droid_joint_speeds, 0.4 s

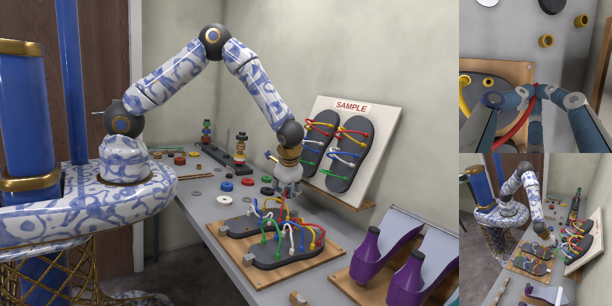R joints 17 40 -24 103 62 48 -59, 538 -206 89, 38 26 -89, 88 -41 25, 3, tips 0 -10 148, 7 4 147, -10 5 148. Torso joints 536. Base. Camera -50 -770 451, 50 82 -29, 86 -50 9

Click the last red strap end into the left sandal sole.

[-0.75, -0.13, -0.52, 0.17, -0.79, -0.24, 0.83, 1.00, 0.000, 0.000, 0.000, 0.000, 0.000, 0.000, 0.000, 0.000, 0.000, 0.000, 0.000, 0.000, 0.000]
